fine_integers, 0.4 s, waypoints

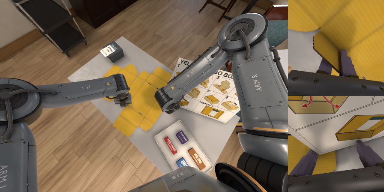R 361 -251 828, 28 -31 -91, -75 -66 -1, 94. L 454 25 820, 2 5 -100, -28 -96 -6, 20. Base. Head -20 69. Camera 212 -20 1505, 34 -13 -93, -35 -94 0
36106,-25060,82769,26520,-12084,5770,9400,45373,2455,81976,-30544,4451,-184,2047,0,0,0,-3562,12006

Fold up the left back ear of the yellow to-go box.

35724,-26075,82564,26351,-12148,5832,9400,45928,4238,81888,-30102,4271,-245,1210,3,5,2,-3562,11998
